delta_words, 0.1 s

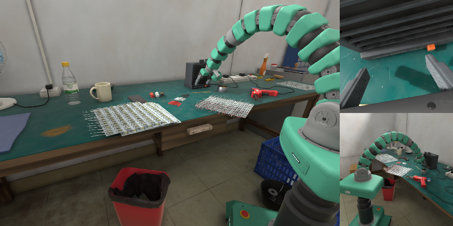R 236 268 1157, -25 84 48, 89 0 45, 90. Camera 1067, 1 40 92, 100 -2 0

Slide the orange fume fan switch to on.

R left 6 down 15 away 7
